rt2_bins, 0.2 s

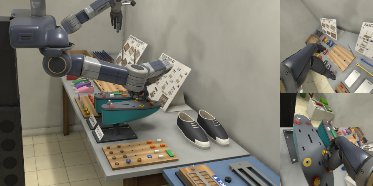R 498 29 154, -3 3 -100, -64 77 4, 4, tips 17 32 106, 18 60 107, 7 43 71, -10 40 62, -21 39 56. L 540 560 428, -1 0 -100, -34 -94 1, 96, tips 15 12 123, 21 -106 124, 4 -106 125, -13 -107 122, -28 -104 102. Base. Camera -42 -1451 753, 33 88 -33, 94 -33 6

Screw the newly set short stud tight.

0 128 127 128 129 127 50 255 128 129 128 128 127 128 128 128 127 128 128 127 128 128 127 128 128 128 128 128 128 0 128 128 128 128 128 128 128 128 128 128 128 128 128 128 128 128 128 128
